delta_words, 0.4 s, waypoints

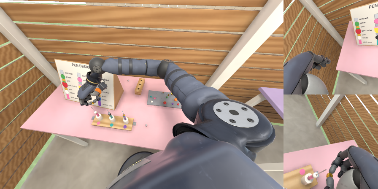R -271 443 287, 0 100 0, -86 0 -51, 2, tips 18 34 106, 19 57 108, 7 44 66, -10 41 59, -21 41 54. L -514 183 53, 0 100 0, 56 0 -83, 96, tips 15 12 123, 21 -106 124, 4 -106 125, -13 -107 122, -28 -104 102. Base. Head -34 52. Camera 625, 0 79 62, 100 0 0

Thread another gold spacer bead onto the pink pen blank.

R left 20 down 5 near 12 ccw 4 close 1t500501499i501496498m500500500r500500500l501499501 L right 1 B500500500
